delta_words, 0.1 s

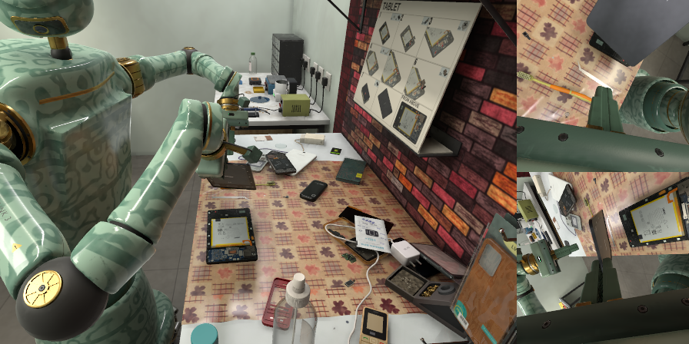R -75 326 631, 8 69 72, -7 72 -69, 3. L -82 410 871, 3 87 -49, -92 -17 -35, 0. Base. Camera 553, 1 48 88, 100 -1 0

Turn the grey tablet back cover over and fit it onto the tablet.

R right 4 down 25 near 14 tipaway 7 ccw 3 open 1 L left 3 down 15 away 1 cw 11 tipright 9 B500500500
